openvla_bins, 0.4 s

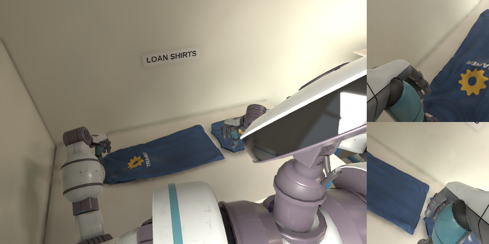R 233 91 1115, 0 79 62, -33 -58 74, 52, tips 21 22 153, 30 94 154, 6 95 155. L -405 170 1134, 1 79 62, -5 62 -79, 52, tips 22 -22 153, 30 -95 155, 6 -94 154. Base. Camera 959, -1 -79 -62

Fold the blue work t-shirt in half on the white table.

117 135 159 128 128 128 112 128 128 128 128 128 128 128 128 128 141 140 121 128 110 114 113 128 128 128 128 128 128 128 128 128 128 128 128
